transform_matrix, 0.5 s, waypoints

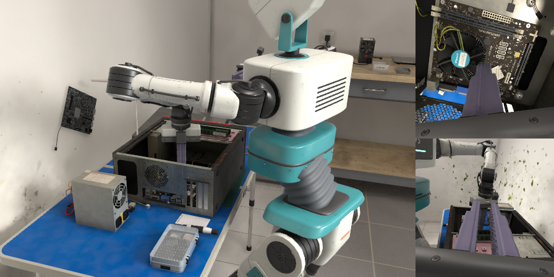R 445 -224 354, -23 97 0, 97 23 0, 16. L 371 159 101, 0 0 -100, -69 -72 0, 0. Base. Camera -555 1032 739, 63 -68 -38, -73 -68 1
right matrix: 0.002 0.974 -0.226 0.445 -0.001 0.226 0.974 -0.224 1.000 -0.002 0.001 0.354; gripper: 0.016
left matrix: 0.722 -0.692 -0.001 0.371 -0.692 -0.722 -0.004 0.159 0.002 0.004 -1.000 0.101; gripper: 0.000
base: 0.000 0.000 0.000

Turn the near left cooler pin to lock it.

right matrix: 0.002 0.974 -0.226 0.446 -0.001 0.226 0.974 -0.224 1.000 -0.002 0.001 0.353
left matrix: 0.986 0.168 -0.002 0.362 0.168 -0.986 -0.003 0.179 -0.002 0.003 -1.000 0.098
